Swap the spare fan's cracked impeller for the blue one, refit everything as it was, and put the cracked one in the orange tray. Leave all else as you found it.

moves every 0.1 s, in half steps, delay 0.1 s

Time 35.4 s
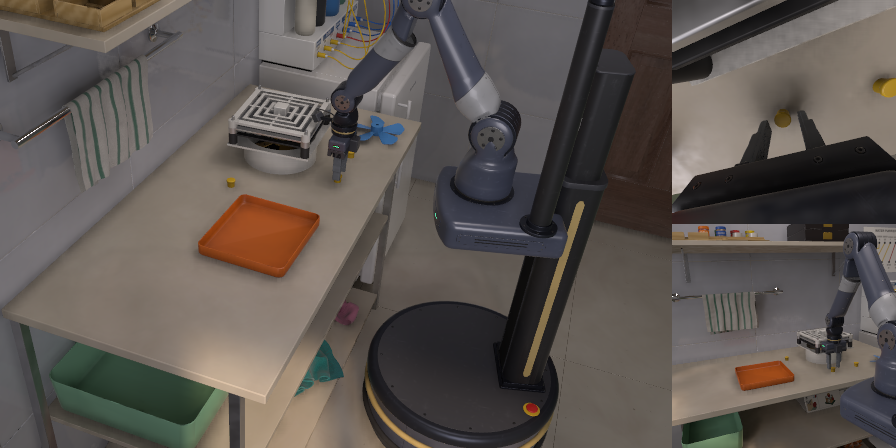C535 R517763680497600501531500595040e557633666

R498472504505546528500
R498472506503546530500
R498468508502540534500
R498462510504532538516
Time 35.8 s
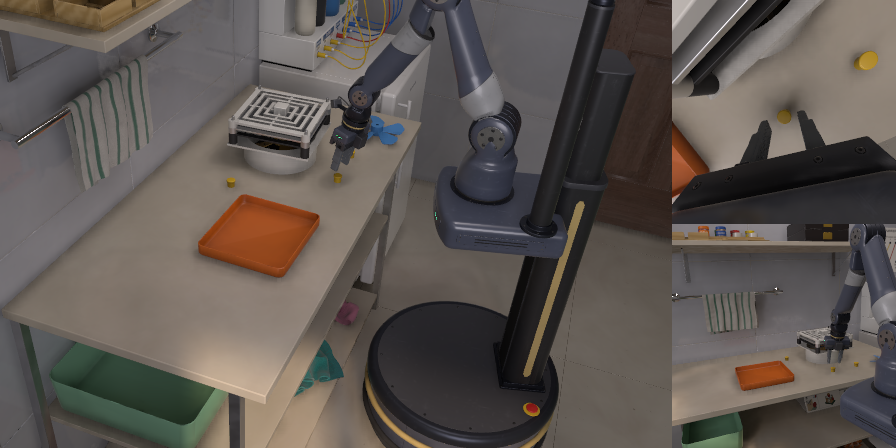C535 R517757680477597508560508580040e566627663

R497454516510520544500
R497448520516510547500
R499446526516510549500
R499446528512514549500
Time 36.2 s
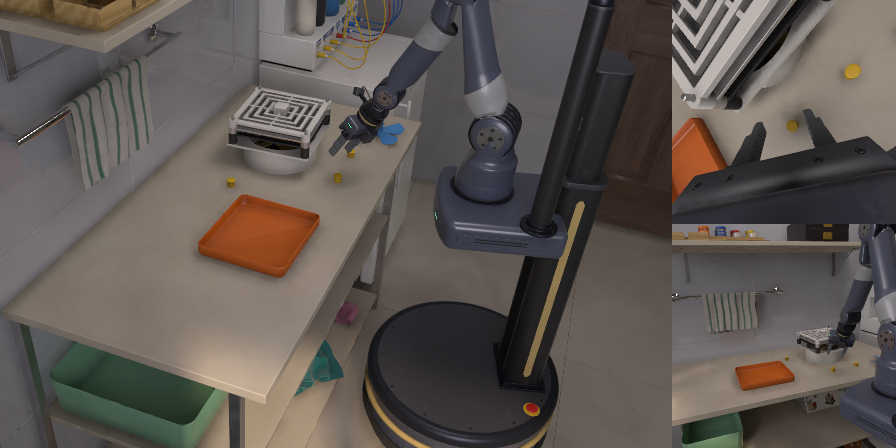C535 R516747684448583520565523572056e577621660

R499450526502520548500
R499454522492524546500
R501456520484524547500
R501458520478522547500
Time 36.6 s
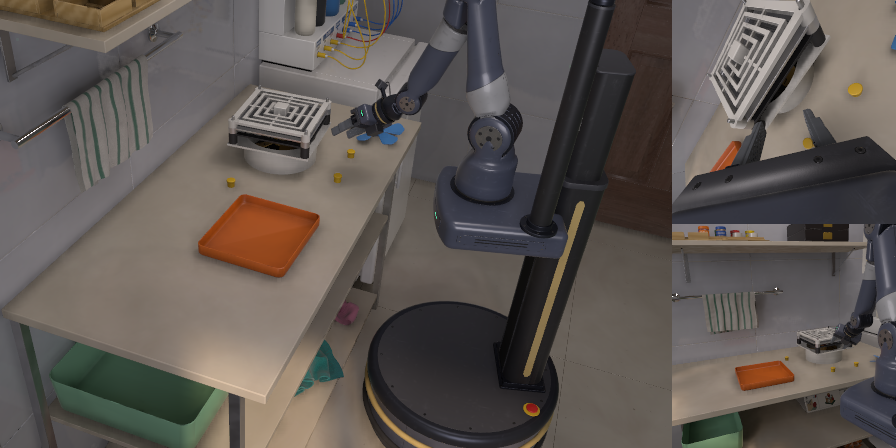C535 R516735689425559530563550560056e581620662

R501458518476520547500
R501458518474518545500
R501458518472514545500
R503460518472512545500
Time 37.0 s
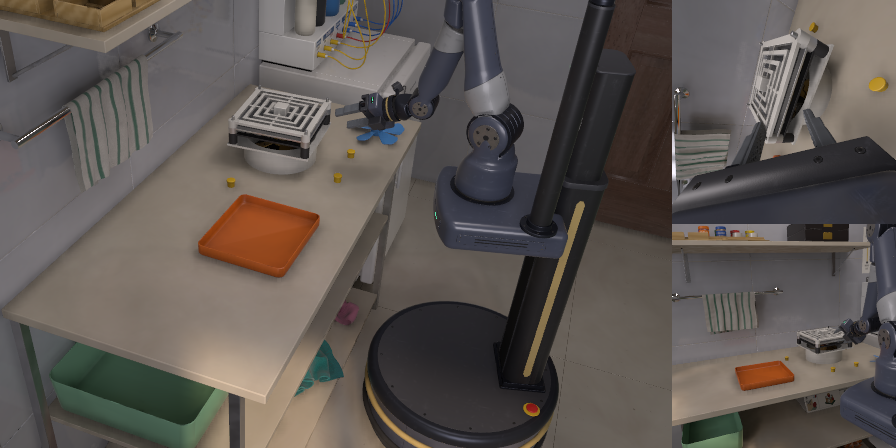C535 R517728692414540531550576542056e580621666

R501460518470510543500
R499462518468508544500
R491468518468504544500
R483476519468500542500
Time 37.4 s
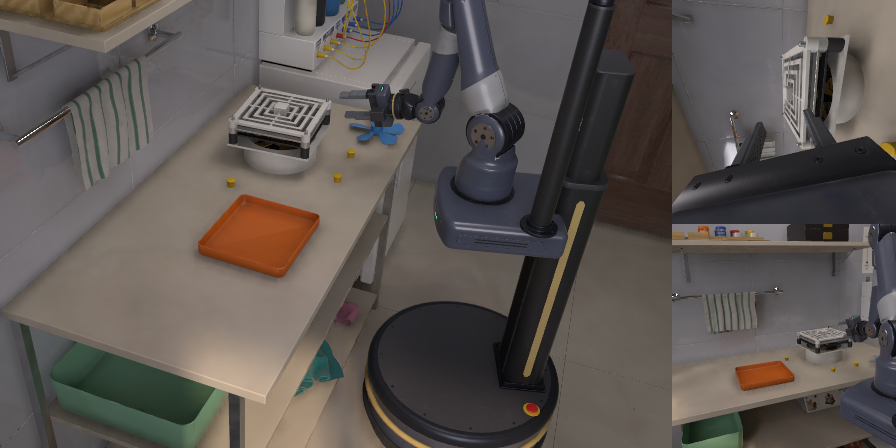C535 R517719696406517530524595519056e576625674

R473490517472496535500
R469504514479496527500
R478510507
R492512502498498504500
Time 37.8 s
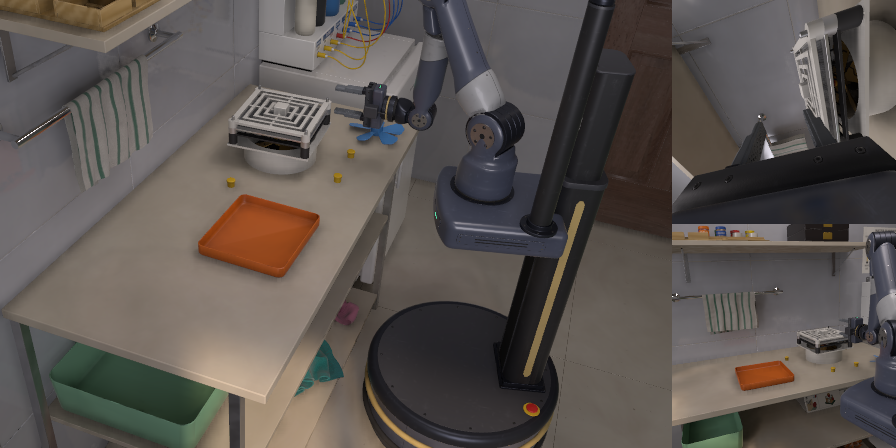C535 R511718699404501526501600500056e567633684

R500512500
R502514500500500500500
R500510500
R500506500
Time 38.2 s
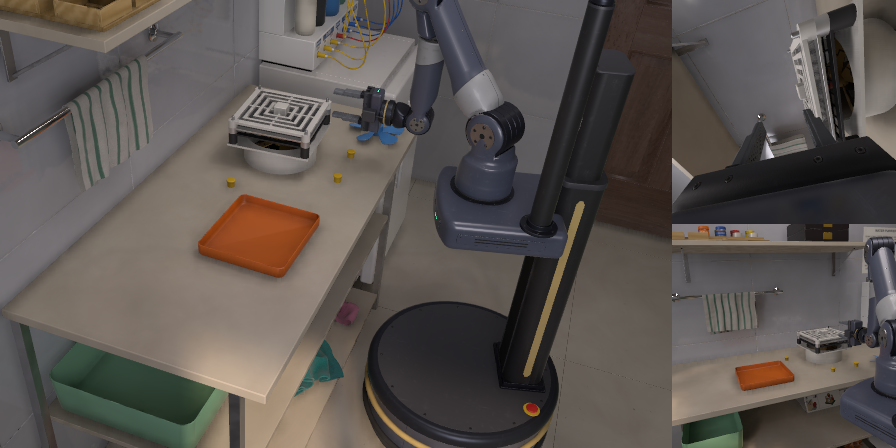C535 R511721700403500526500600500056e564637687

hold
hold
R502500500
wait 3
R494530498
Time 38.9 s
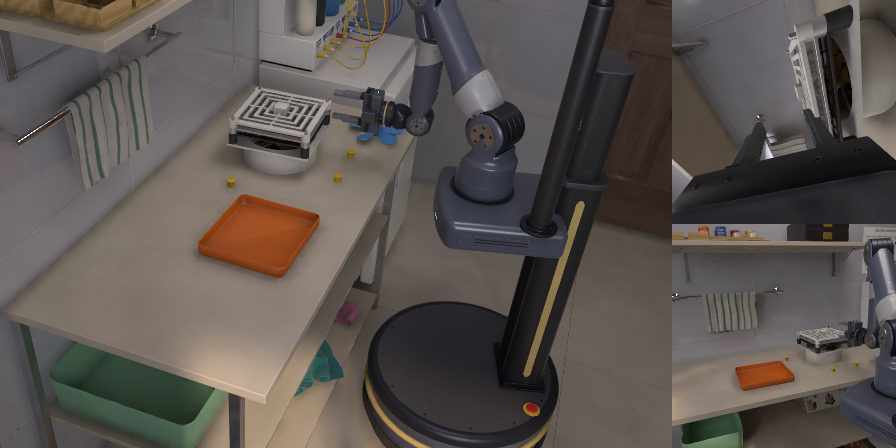C535 R511722700403500526500600500056e563638688

R488560499
R484574501
R480570503
R468546506
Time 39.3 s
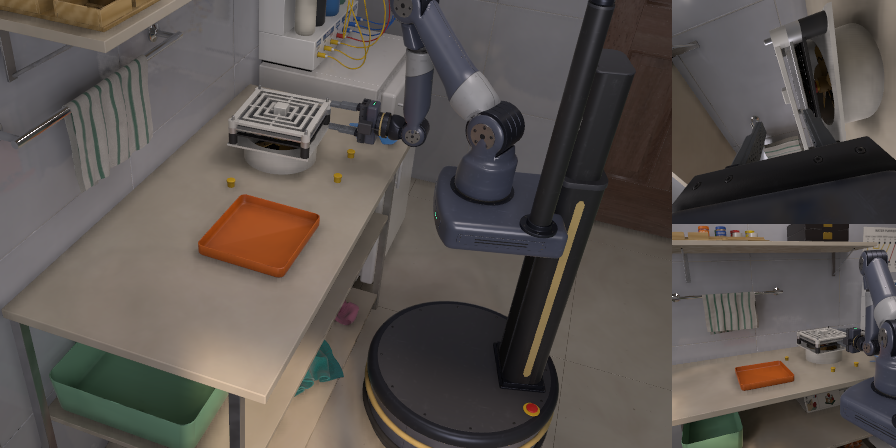C535 R508732700403500526500600500056e553649694

R454522510
R449506512
R449500514
R451498512
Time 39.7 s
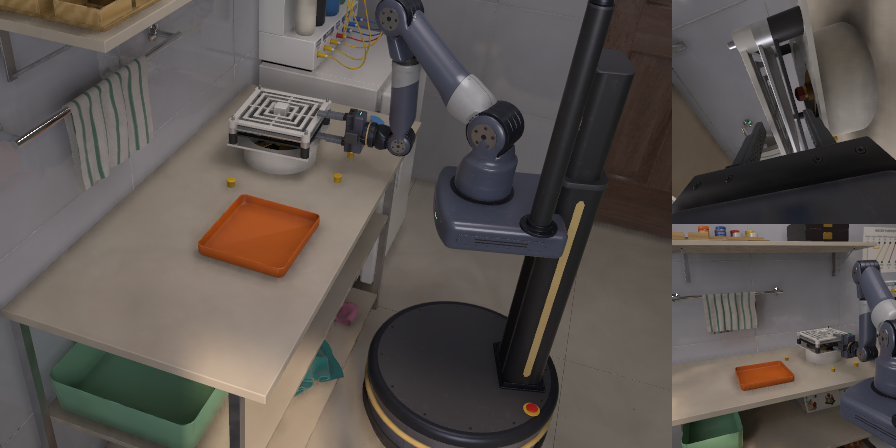C535 R499739702403500526500600500056e547656693

R455500512
R470500507
hold
hold
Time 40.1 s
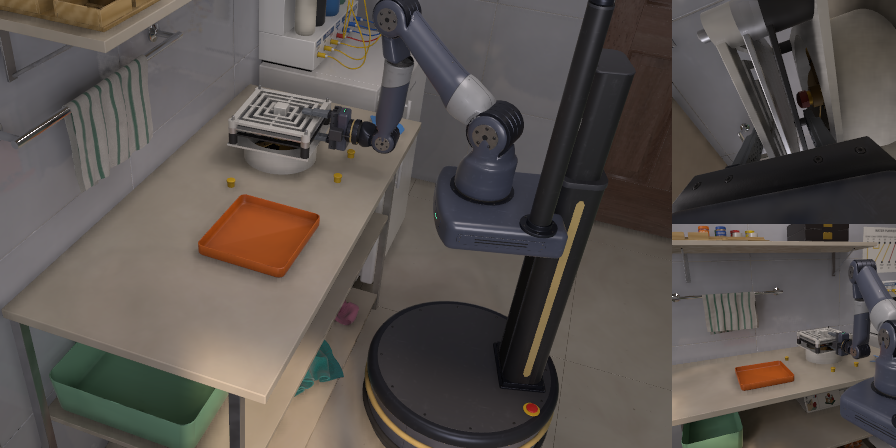C535 R489738704403500526500600500056e545655689

R502498500500500500482
hold
hold
hold
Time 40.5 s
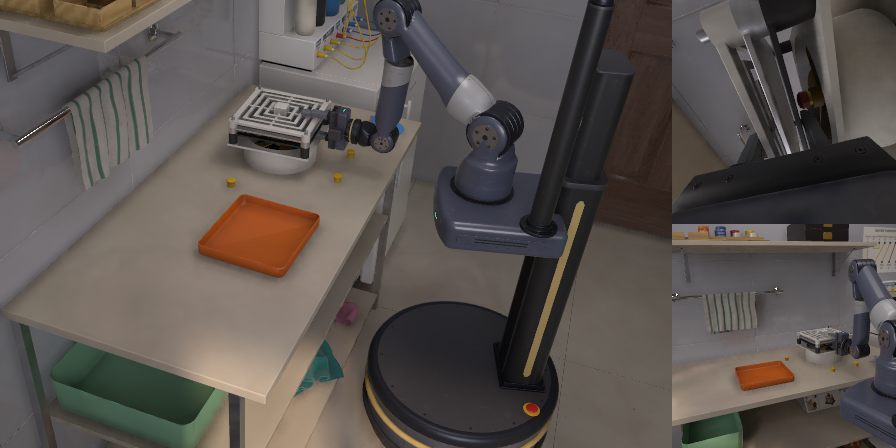C535 R489738704403500526500600500042e545655689

hold
hold
R502488500500500504500
R502476500502500508506
R502458500
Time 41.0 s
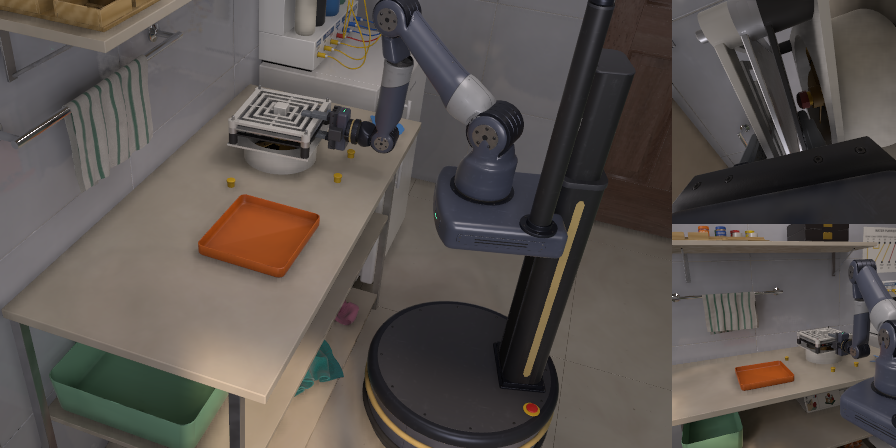C535 R489738704403500526500600500042e545654689

R502448500
R502442500
R500442500
R500440500
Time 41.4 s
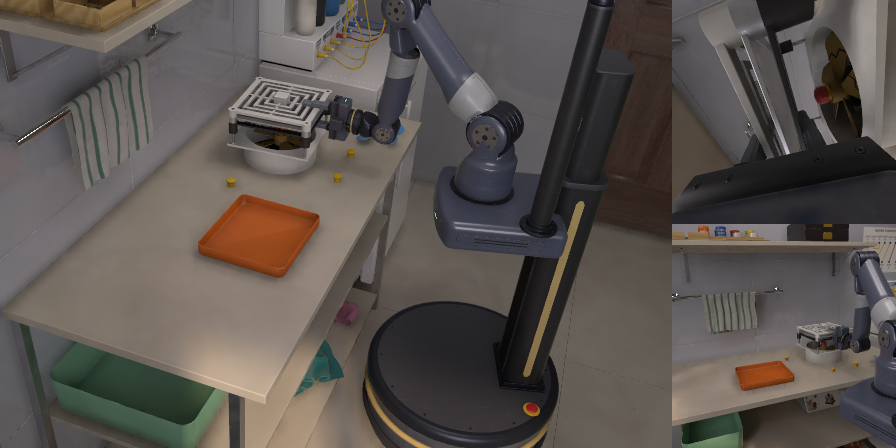C535 R490729704403498526499600501042e551646686

R500444500
R500452500
R500462500
R502470500
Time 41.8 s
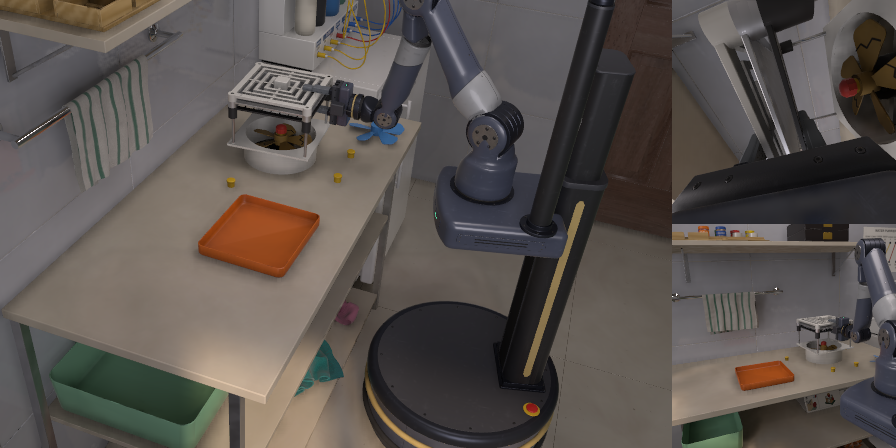C535 R489717704403498526499600501042e560635680

R502478500500500504500
R500484500
R500490500
hold
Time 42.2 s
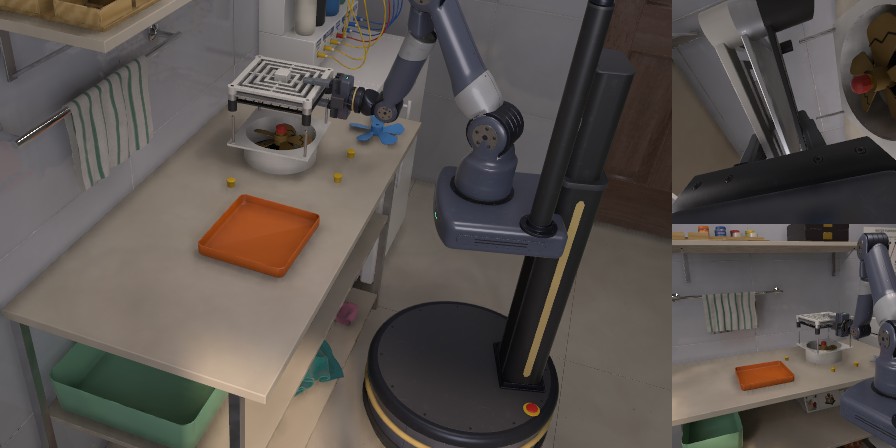C535 R490714704403498526498600500042e562633678

R502494500
hold
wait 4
R499484470
R495474438
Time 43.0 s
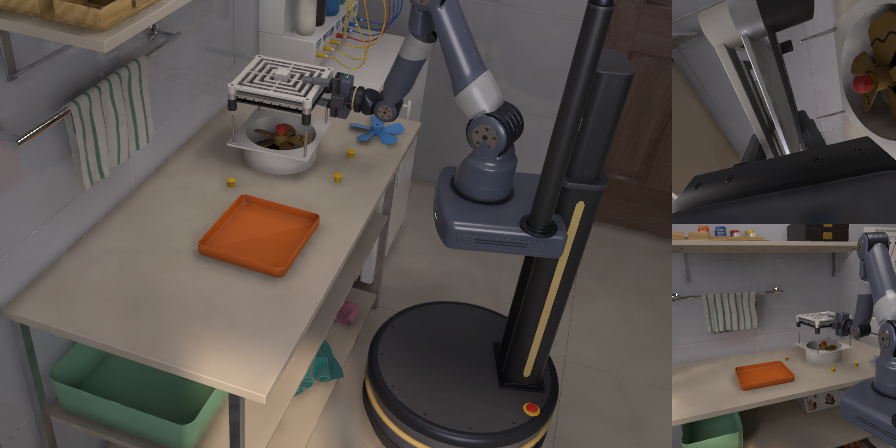C535 R489714704403498526498600501042e563633678

R494478408502500504500
R491490394
R491496388
R491496386500500502500
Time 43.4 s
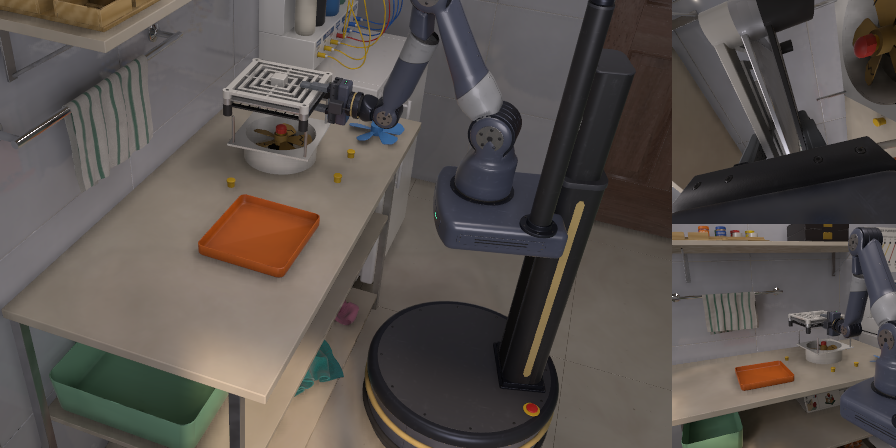C535 R488711687404498527498600501042e561630665

R491494388
R491496388502500504500
R491496388
R489496388
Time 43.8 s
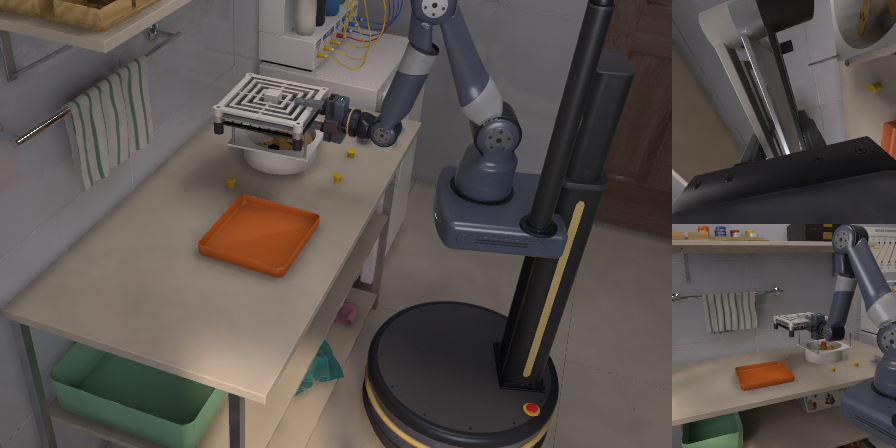C535 R486711662404498529498600500042e559630646

R489494386
R491496390
R491496390502500504500
R491496388
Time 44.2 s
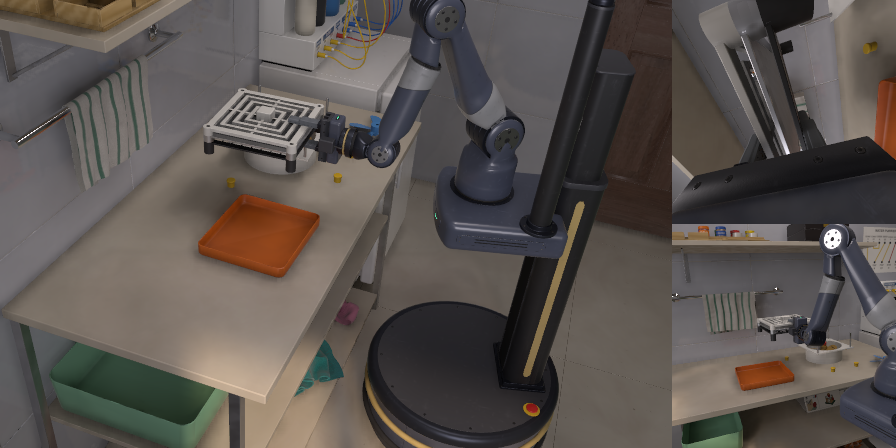C535 R483711638404498529498600500042e560631630

R491496388
R491496390
R491496388500500504500
R491496390
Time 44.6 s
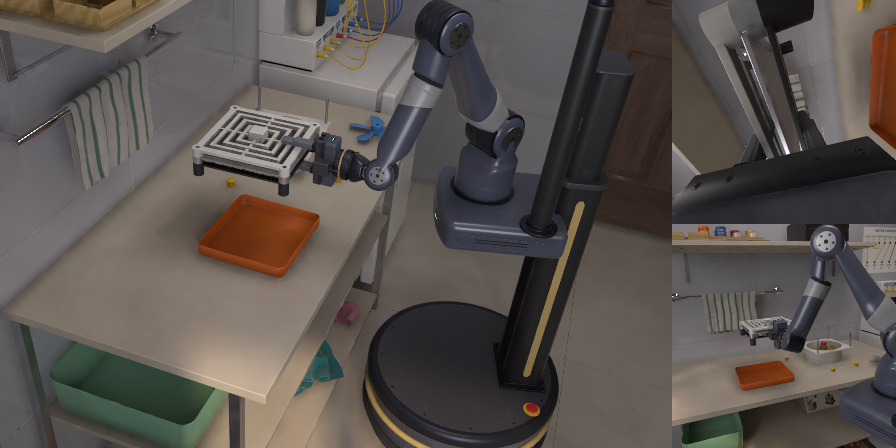C535 R481711614405498530498600501042e563634615

R489496388
R491496392502500504500
R491496390
R491496386
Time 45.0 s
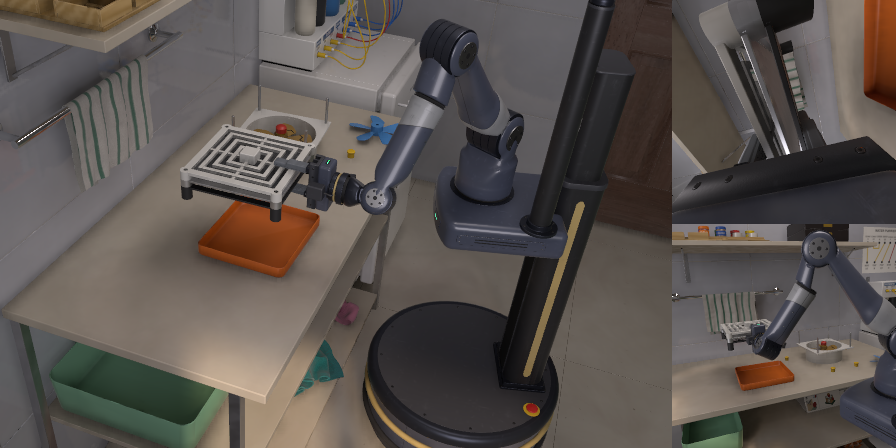C535 R478711590405498531498600501042e565640603

R491496390
R491496392500500504500
R491496390
R491494388
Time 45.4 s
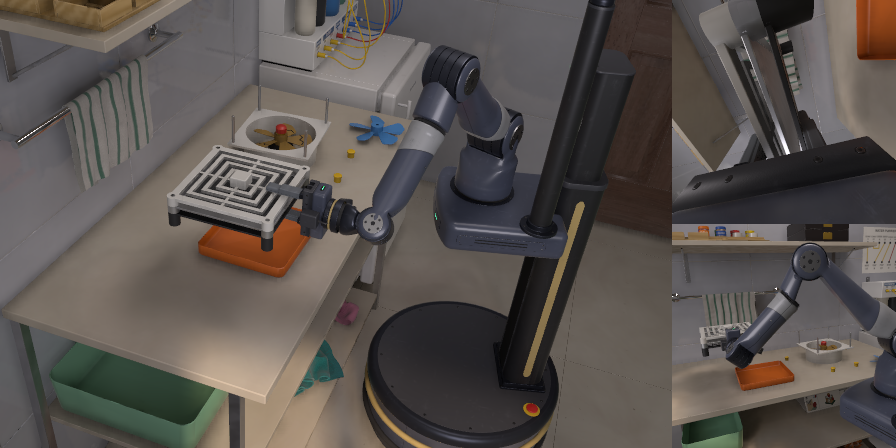C535 R476711565405498532498600501042e566649591

R491494390
R489500394500500504500
R491520404500500502500
R494540424500498500500
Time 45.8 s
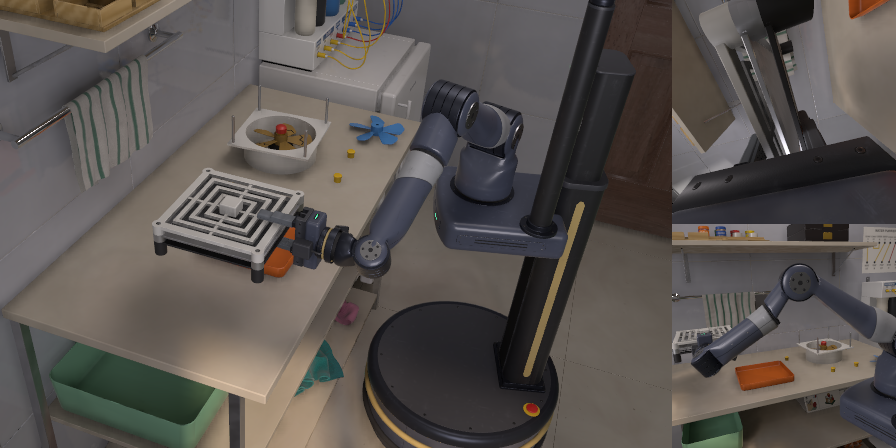C535 R474711541406498533498600501042e566664580

R496562456500498500500
R499580482500498500500
R500588498500500500500
R500586502498500498500
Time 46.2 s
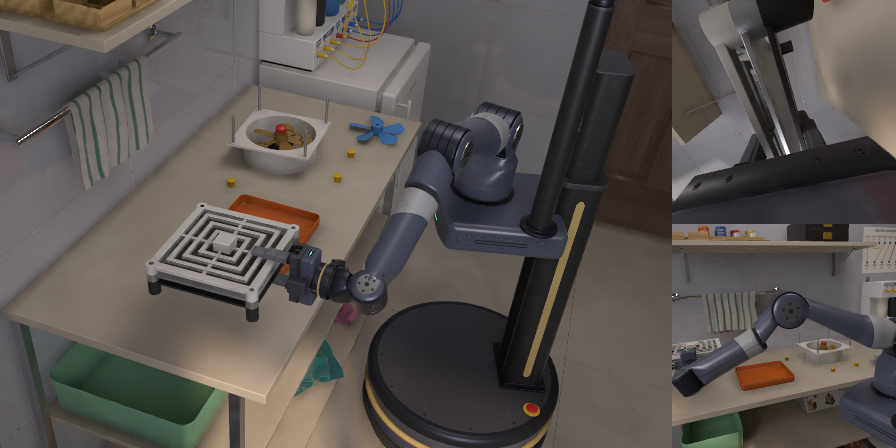C535 R473725530405501532501600500042e565680573

R500586504498500498500
R502582504
R502566504500500500500
R502548502
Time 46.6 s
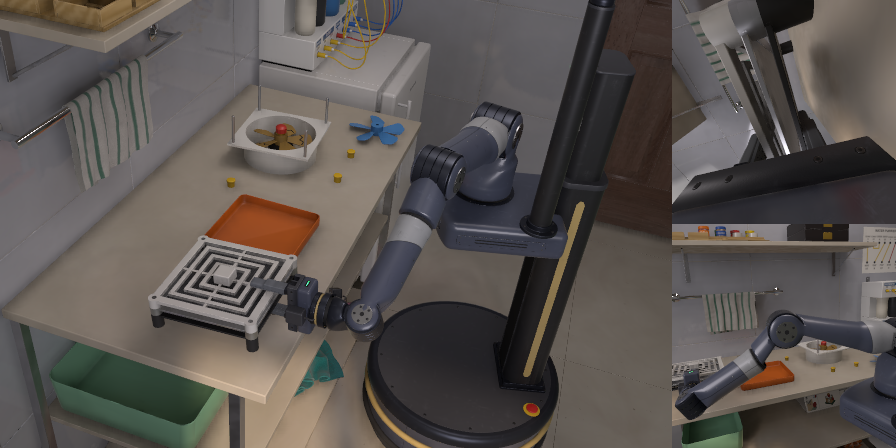C535 R473745530406504533504600498042e563694570

R502534502
R502528504
R502512502
hold
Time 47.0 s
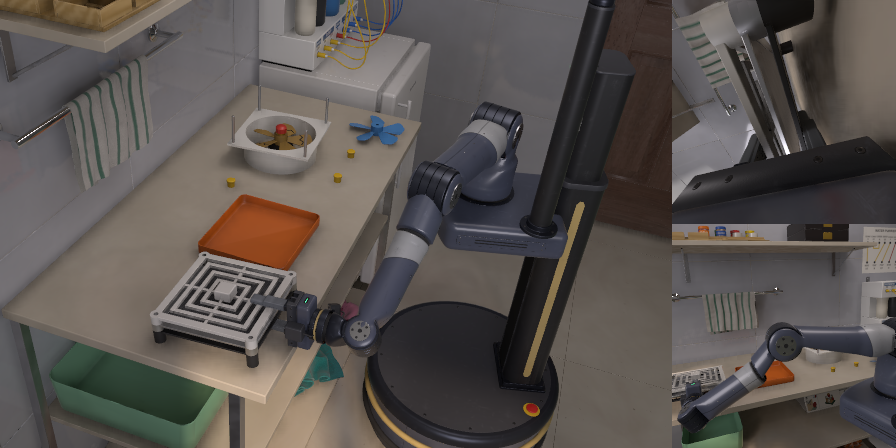C535 R473754530405503532503600498042e563703569

hold
hold
R502498504500500498534
hold
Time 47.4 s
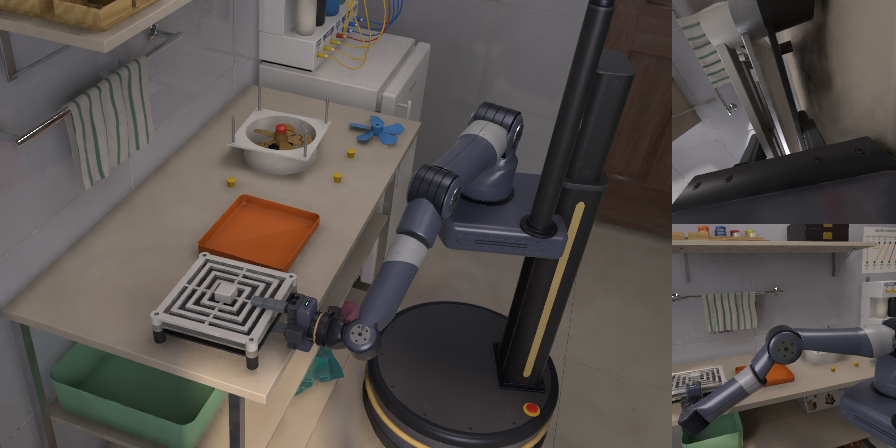C535 R473755530405503532503600498042e563703569

R500498502
hold
hold
hold
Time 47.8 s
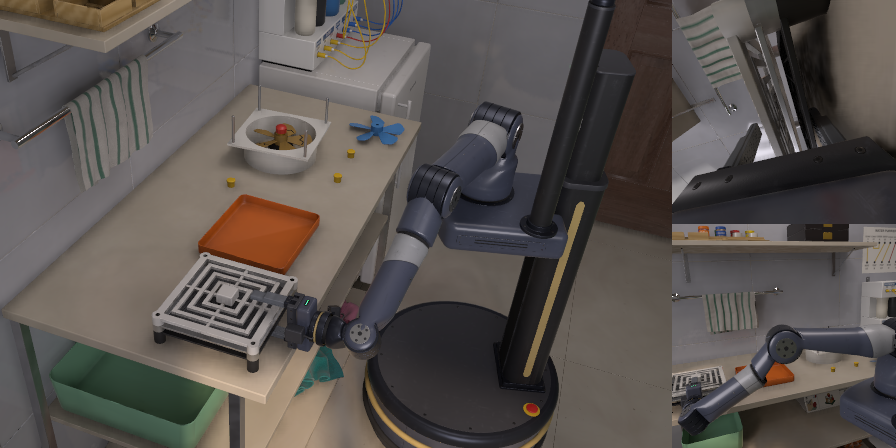C535 R473755530406504533503600498075e563703569

R516498497
R541498488
R561496481
R571496479
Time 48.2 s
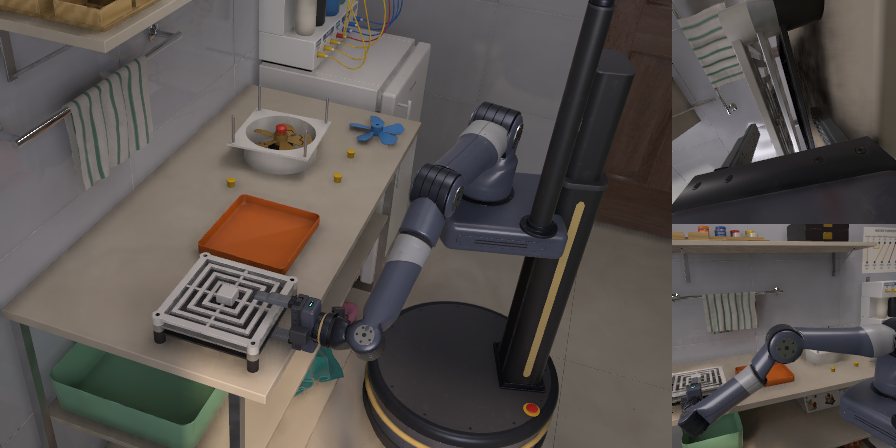C535 R476755528405504532504600498076e565702568

R565484481
R555464483
R539446486
R524440493
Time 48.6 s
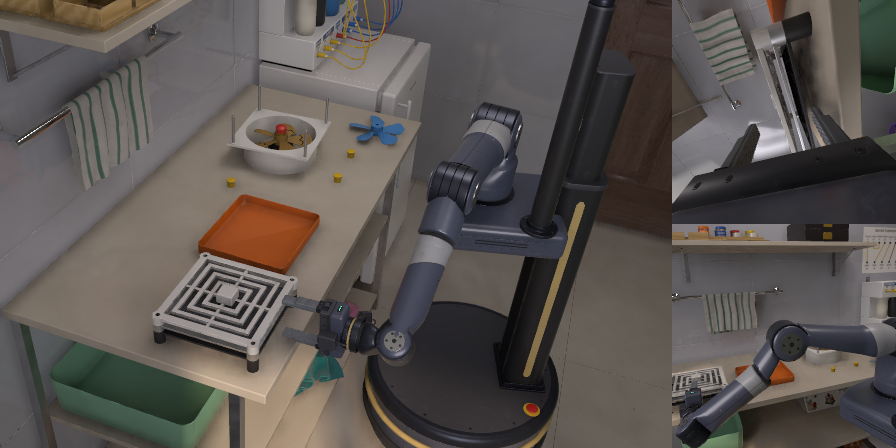C535 R491750523405504532504600498076e573694565

R512446499
R504458502
R500474502
R500478502
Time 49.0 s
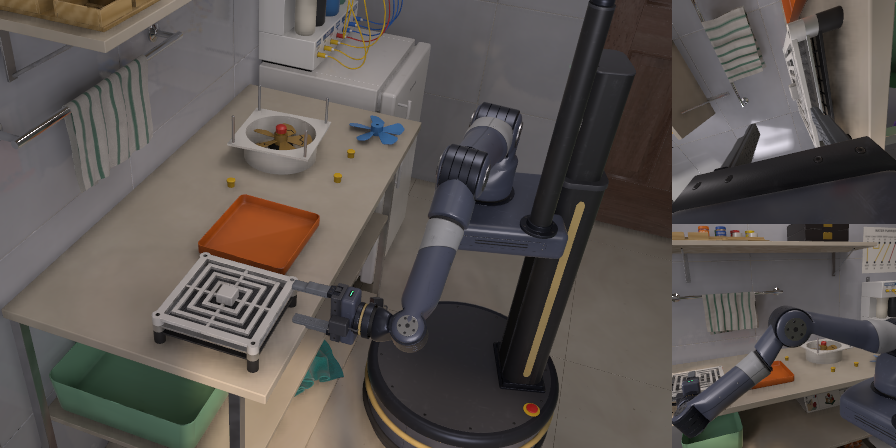C535 R493741523405504532504600498076e575687566

R500484502
R500490502
R500494502
hold
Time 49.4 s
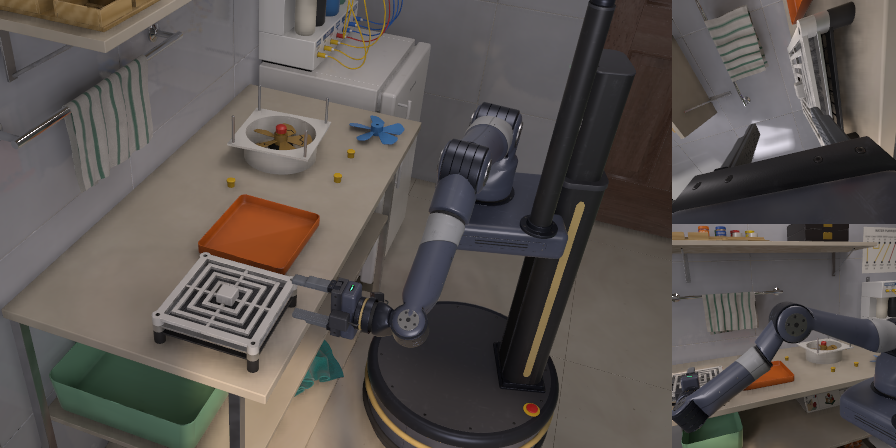C535 R493737523406504532504600498076e575685566

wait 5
R500498504
hold
hold
hold
